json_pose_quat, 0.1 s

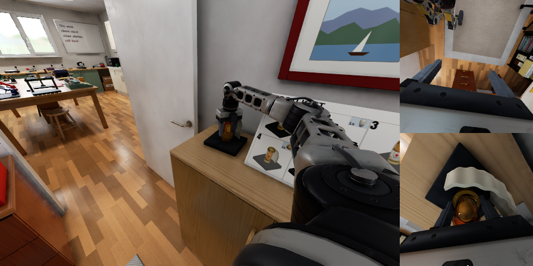R 419 -582 62, 1 0 -100, -48 -88 0, 58. L 226 335 408, 0 0 -100, 0 100 0, 110. Base. Head -46 30. Camera 103 -65 401, 60 -62 -50, -72 -70 0
{"right": {"position": [0.419, -0.582, 0.062], "rotation": [0.000, -0.969, 0.245, -0.005], "gripper": 0.058}, "left": {"position": [0.226, 0.335, 0.408], "rotation": [0.000, 0.000, 1.000, 0.000], "gripper": 0.110}, "base": [0.000, 0.000, 0.000], "head": [-0.800, 0.524]}

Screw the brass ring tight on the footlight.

{"right": {"rotation": [0.001, -0.898, 0.441, -0.002], "gripper": 0.045}}
